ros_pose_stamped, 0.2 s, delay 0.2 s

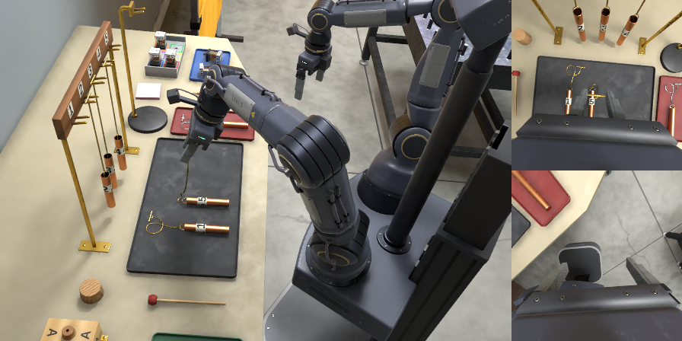R 391 -212 154, 0 0 -100, 0 -100 0, 110. L 458 248 183, 32 22 -92, 57 -82 0, 34. Camera -98 844 966, 36 -60 -72, -81 -58 8
right_pose: {position: {x: 0.3908, y: -0.2121, z: 0.1541}, orientation: {x: 1.000, y: 0.001, z: -0.002, w: 0.000}}
right_gripper: {position: 0.1100}
left_pose: {position: {x: 0.4580, y: 0.2480, z: 0.1833}, orientation: {x: -0.935, y: -0.294, z: -0.192, w: 0.059}}
left_gripper: {position: 0.0340}

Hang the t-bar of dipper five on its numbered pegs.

right_pose: {position: {x: 0.3906, y: -0.2121, z: 0.1542}, orientation: {x: 1.000, y: 0.001, z: -0.001, w: 0.000}}
left_pose: {position: {x: 0.4153, y: 0.2259, z: 0.2738}, orientation: {x: -0.908, y: -0.284, z: -0.293, w: 0.091}}
left_gripper: {position: 0.0281}
